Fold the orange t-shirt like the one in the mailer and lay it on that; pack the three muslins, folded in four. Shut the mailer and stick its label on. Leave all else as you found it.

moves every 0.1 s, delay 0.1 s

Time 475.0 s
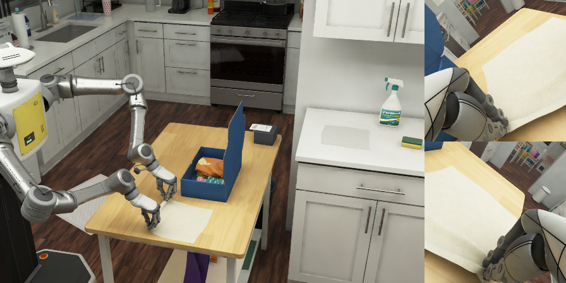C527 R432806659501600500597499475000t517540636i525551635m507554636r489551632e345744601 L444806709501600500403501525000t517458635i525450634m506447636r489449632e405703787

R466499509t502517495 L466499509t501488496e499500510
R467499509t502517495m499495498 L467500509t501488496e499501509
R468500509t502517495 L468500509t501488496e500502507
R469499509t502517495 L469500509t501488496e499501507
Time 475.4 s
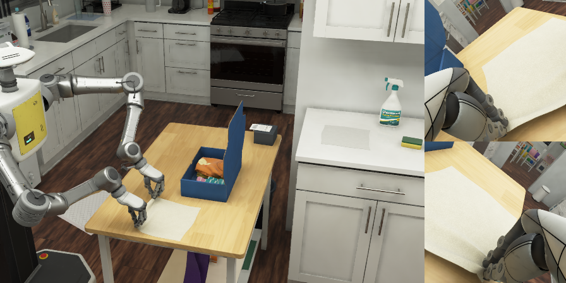C527 R418806663501600500597499475000t517540636i525551635m507553636r489551632e340745598 L430806712501600500403501525000t517457635i525450634m506447636r489449632e404703791

R469498509t502517495 L469498508t501488496e499502507
R468499509t502517495 L468499508t501488496e499504506
R469499508t502517495e495502499 L468499508t501488496e499503505
R469500508t502517495e492507498 L468500509t501488496e499504504
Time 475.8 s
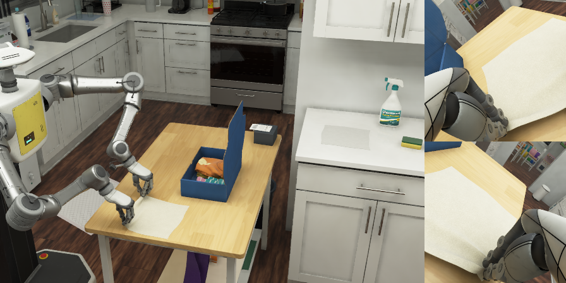C527 R404805667501600500597499475000t517540636i525551635m507553636r489551632e335747596 L415805716501600500403501525000t517457635i525450634m506447636r489449632e404704794

R469500508t502517495e491511499 L469501509t501488496e499505504
R470499508t502517495e491508499 L471499508t501488496e499504502
R473499508t502517495 L473499507t501488496e500504500
R478500507t502517495 L478499506t501488496
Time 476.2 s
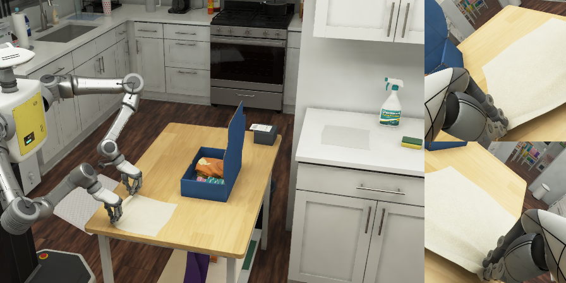C527 R393805669501600501597499475000t517540636i525551635m507553636r489551632e331751594 L405805719501600500403501525000t517457635i525450634m506447636r489449632e404706796

R484500505t502517495 L484500504t501488496
R491499503t502517495 L491500503t501488496
Rt502517495 Lt501488496
Rt502517495 Lt501488496
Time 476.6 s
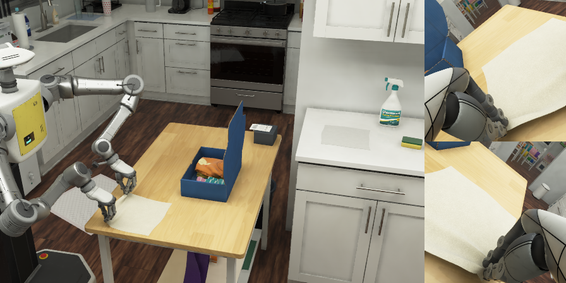C527 R389805671500600500597500475000t517540636i525551635m507553636r489551632e330752595 L401805720500600500403500525000t517457635i525450634m506447636r489449632e403708796

Rt502517495 Lt501488496
Rt502517495 Lt501488496
Rt502517495 Lt501488496
Rt502517495 L500500500t501488496
Rt502517495 Lt501488496
Rt502517495 Lt501488496
Rt502517495 Lt501488496
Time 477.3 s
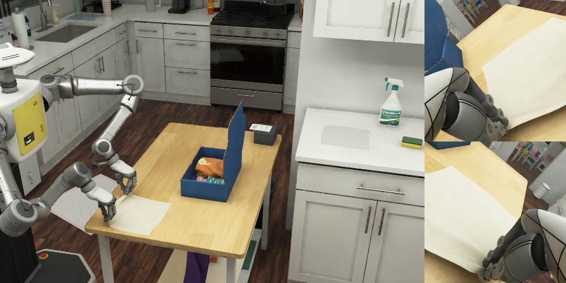C527 R389805671500600500597500475000t517541636i525552635m507553636r489551632e330752595 L401805720500600500403500525000t517457635i525450634m506447636r489449632e403708796

Rt502517495 Lt501488496
Rt502517495 Lt501488496
Rt502517495 Lt501488496
Rt502517495 Lt501488496
Rt502517495 Lt501488496
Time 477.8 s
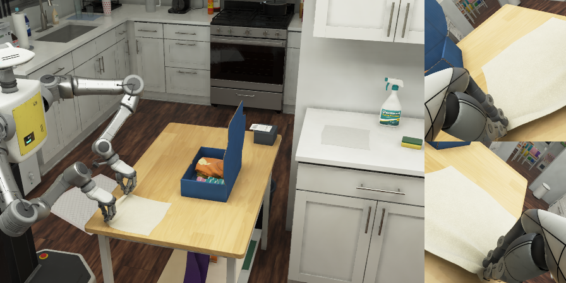C527 R389805671500600500597500475000t517541636i525552635m507553636r489551632e330752595 L401805720500600500403500525000t517457635i525449634m506447636r489449632e403708796

Rt502517495 Lt501488496
Rt502517495 Lt501488496
Rt502517495 Lt501488496
R500498500500501500500t502517495 L500497500500501500500t501488496
R501496500500502500500t502517495 L501493499500503500500t501488496
R503493500500504500500t502517495 L503488498500504500500t501488496
R505491500499505500500t502517495 L505486497500505500500t501488496
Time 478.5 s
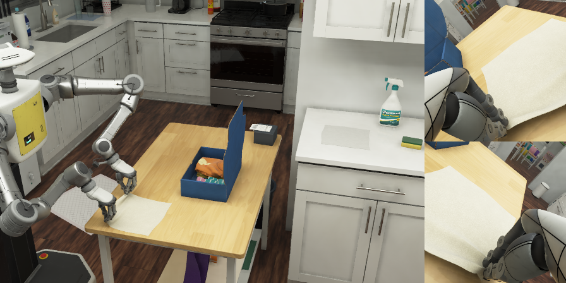C527 R389804670500600501596500473000t517541636i525552635m507553636r489551632e331752595 L401804719500600500404500527000t517457635i525450634m506447636r489449632e403705797

R507489499499504499500t502517495 L508485496t501488496e501484503
R510489497t502517495 L511485496499502499500t501488496e499485500
R512489496499501498500t502517495 L514486495499500498500t501488496e500487499
R513490496499500498500t502517495 L515489495499500497500t501488496e500492500
